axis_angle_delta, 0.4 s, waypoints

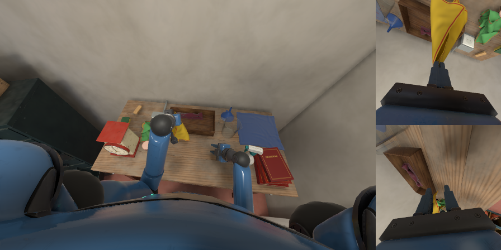R 425 -111 160, 52 43 -74, -82 0 -57, 30. L 484 124 364, 70 0 -71, -12 99 -12, 2. Base. Camera 101 8 879, 55 7 -83, 12 -99 0

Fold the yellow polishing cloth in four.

right position: 0.0 0.0 0.0
left position: 0.0 0.0 0.0; rotation: -0.66 -0.25 0.71 0.1; gripper: 0.0
